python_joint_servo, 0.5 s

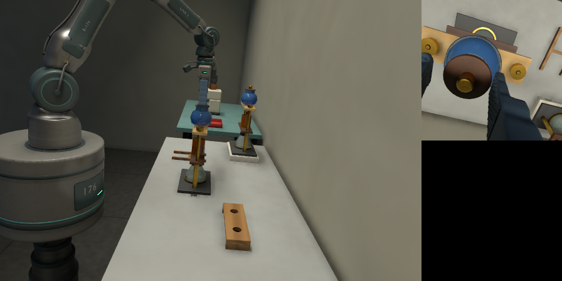R joints -50 21 100 0 56 32, 378 409 336, 2 3 -100, -30 95 2, 66. Torso joints 179. Base. Camera 750 -786 557, -25 92 -29, 95 29 10
arm.servo_j([-0.865, 0.374, 1.748, 0.002, 0.982, 0.562])
arm.gripper.move(0.066)
torso.move(0.179)
base.move(0.000, 0.000, 0.000)

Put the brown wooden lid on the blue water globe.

arm.servo_j([-0.871, 0.205, 1.807, 0.002, 1.090, 0.568])
